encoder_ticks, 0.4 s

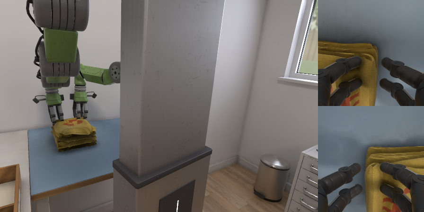R joints -16 37 20 34 148 112 -16, 615 -22 890, -5 7 -100, -99 8 6, 27, tips 18 -22 147, 18 21 147, -18 21 147, -18 -22 147. L joints -9 36 20 35 146 115 -34, 625 94 888, -6 -6 -100, 99 -10 -6, 28, tips 18 22 146, 18 -21 147, -18 -21 146, -18 22 146. Torso joints 786. Base. Camera -467 356 1282, 72 -64 -27, -65 -76 7
1865,2466,2277,2429,3732,3327,1870,27,18,-22,147,18,21,147,-18,21,147,-18,-22,147,1947,2459,2276,2442,3711,3354,1657,28,18,22,146,18,-21,147,-18,-21,146,-18,22,146,786,0,0,2048

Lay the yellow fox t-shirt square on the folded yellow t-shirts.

1860,2411,2325,2484,3712,3339,1873,39,18,-28,147,18,27,147,-18,28,147,-18,-28,147,1947,2405,2322,2497,3704,3367,1655,40,18,29,146,18,-29,147,-18,-35,147,-18,29,147,786,0,0,2048
